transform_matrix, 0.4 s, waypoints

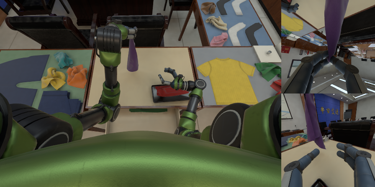R 499 -156 966, 70 71 -9, 71 -71 0, 44, tips 0 -31 145, 12 30 146, -12 30 147. L 582 37 1227, 65 -54 -53, 62 78 -3, 0, tips 0 6 146, 12 -3 147, -12 -2 148. Base. Head 0 69. Camera 89 -1 1638, 36 0 -93, 0 -100 0
right matrix: 0.064 0.708 0.704 0.499 0.059 -0.707 0.705 -0.156 0.996 -0.004 -0.087 0.966; gripper: 0.044; thumb: 0.000 -0.031 0.145; index: 0.012 0.030 0.146; middle: -0.012 0.030 0.147
left matrix: -0.430 0.625 0.652 0.582 0.313 0.780 -0.541 0.037 -0.847 -0.029 -0.531 1.227; gripper: 0.000; thumb: 0.000 0.006 0.146; index: 0.012 -0.003 0.147; middle: -0.012 -0.002 0.148
base: 0.000 0.000 0.000
head: 0.000 1.198

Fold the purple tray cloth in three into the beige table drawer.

left matrix: -0.430 0.625 0.652 0.582 0.314 0.780 -0.541 0.037 -0.847 -0.028 -0.532 1.227; thumb: 0.000 -0.008 0.139; index: 0.012 0.010 0.141; middle: -0.012 0.011 0.141
